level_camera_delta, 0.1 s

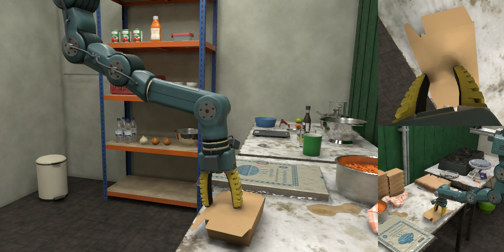R 86 305 673, 14 99 -6, 91 -15 -39, 57. Camera 354, 0 17 99, 100 -1 0

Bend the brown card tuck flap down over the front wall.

R500509500492500483499
